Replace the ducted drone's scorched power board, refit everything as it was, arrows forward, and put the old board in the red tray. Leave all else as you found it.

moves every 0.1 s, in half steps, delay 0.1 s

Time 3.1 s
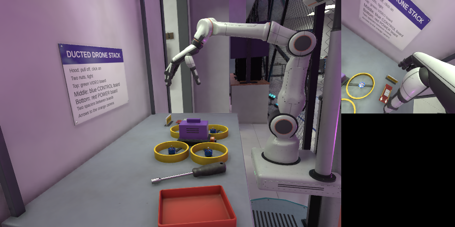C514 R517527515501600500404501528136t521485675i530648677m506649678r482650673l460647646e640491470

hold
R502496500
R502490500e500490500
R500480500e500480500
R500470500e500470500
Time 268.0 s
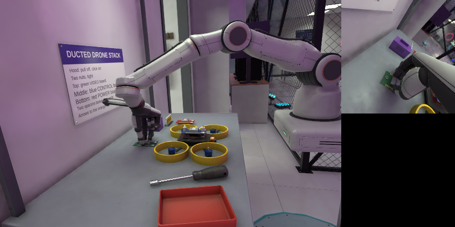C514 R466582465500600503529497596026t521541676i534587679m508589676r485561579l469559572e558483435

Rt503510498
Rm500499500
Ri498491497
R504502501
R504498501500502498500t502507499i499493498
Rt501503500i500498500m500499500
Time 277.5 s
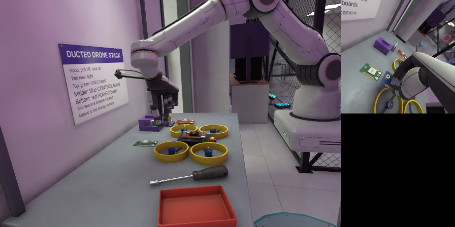C514 R482556447502600504528496596026t521540676i533587678m509587678r485561579l469559572e573460428

R414508482t502521495
R426508484
R437516487497500504500
R447546489497500505500t502521494
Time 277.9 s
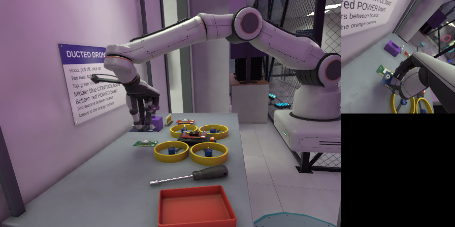C514 R465558443502600503529496596026t521540677i533587678m509587678r485561579l469559572e560480425

R460576494497500505500
R480586498497500505500
R495578503497500505500
R502556502
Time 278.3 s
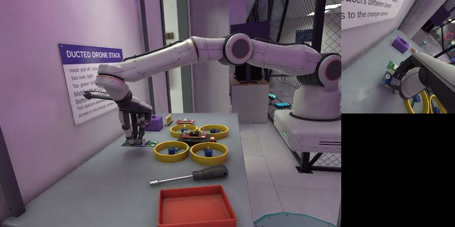C514 R460576442500600502529498596026t521540677i533587678m509587678r485561579l469559572e555494425

R502530502
R502512502499500504500
hold
hold
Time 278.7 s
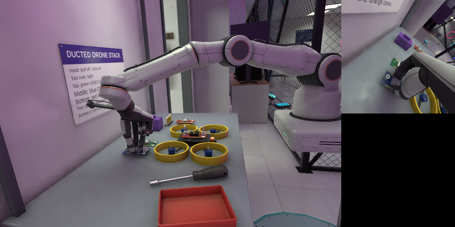C514 R459580442498600501529500596026t521540677i533587678m509587678r485561579l469559572e555494425

hold
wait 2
R504496501
hold
hold
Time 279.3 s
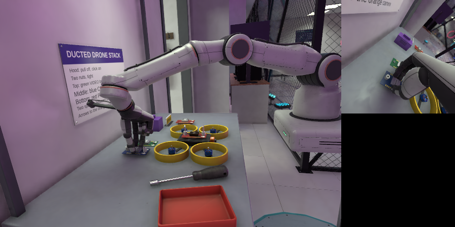C514 R459580442498600501529500596026t521540677i533587678m509587678r485561579l469559572e555493425

hold
R504504503498498500500t502519495i499490497m499492497
R504510503t502517495i499492497m499493497
R504510503t502515496i499492498m499494498
R504508503t502514496i499493498
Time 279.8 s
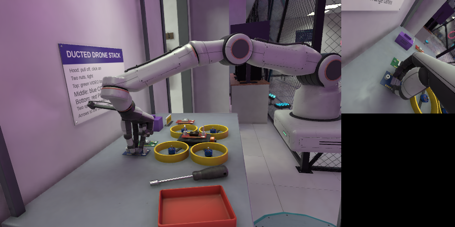C514 R460582442499600500528500596026t521540677i534587678m508587678r485561579l469559572e555493425

Rt502513497i499494498m500495498
R504502501
Rt501513497m500496498
Ri499494499
Rt501512498
R502500500m500496499
R502498500t501509498i500496499m500497499
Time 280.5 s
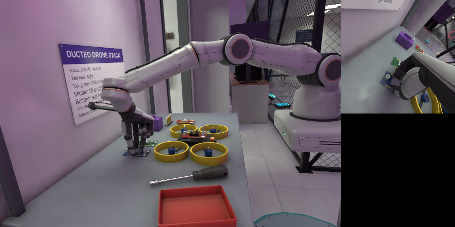C514 R460582442498600500528500596027t521539677i534587678m509587678r485561579l469559572e555493425

Rt500503499i500499499m500499499
R504498501t500499500i500501500m500500499
Rt500499500m500501500
Rt500498500i500502500m500502500
Rt500498500i500503500m500503500
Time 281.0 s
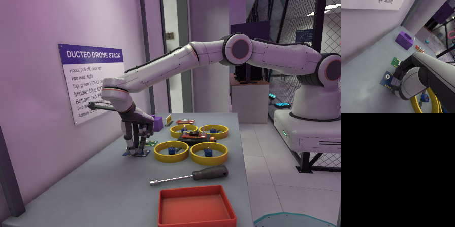C514 R460582442498600500528500596030t521537677i534588678m509589678r485561579l469559572e555493425

Rt500496500i500505500m500504500
Rt500498500
Rt500500499
Rt500502500i500503500m500502500r501498503l500499502
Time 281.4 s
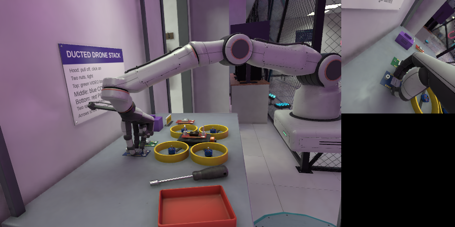C514 R460582442499600500528500596037t521535677i534593678m509593678r485561579l469559572e555493425

Rt500502500r501497509l500497508
Rt500502500r501499507l500499506
Rm500501500r500499504l500499503
Rr499500503l502498504
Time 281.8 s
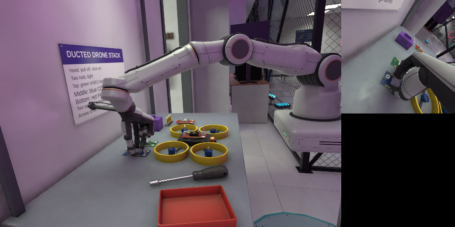C514 R460582442499600500528500596037t521537677i534596678m509595678r486558587l469557579e555493425

Rl502498504
R502494502r500500503
R502484502r500500503l500500502
R504470503t500499500m500501500r500500503l500500502
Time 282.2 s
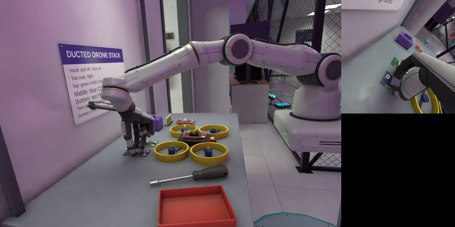C514 R459581442499600500528500596037t521537677i534596678m509595678r486558591l470555583e555493425

R504446501
R506424501r500499502
R512410502
R523408505
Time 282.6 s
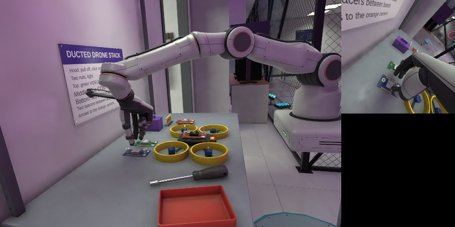C514 R460566442498600500528501596038t521536677i534596678m509596678r486557594l470555584e558485425

R545432507
R563466511500500498500
R575484512
R589486514502500498500
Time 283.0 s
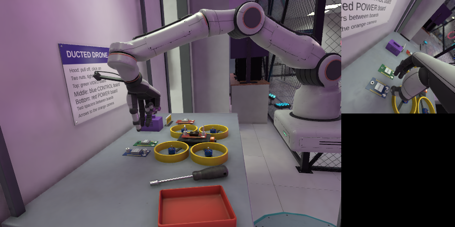C514 R472557444498600500528501596038t521536677i534596678m509596678r486557594l470555584e568466427

R601488517503500496500
R605490518
R607492518503502496500
R609492517
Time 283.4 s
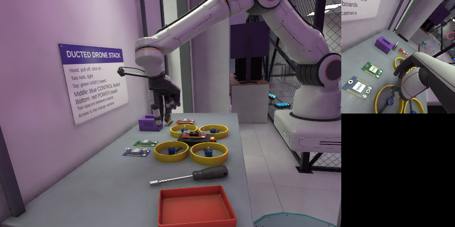C514 R494555447498600501528499596038t521536677i534596678m509596678r486557594l470555584e584448429

R609490517503500496500
R609490517
R607490516
R601492517503502495500
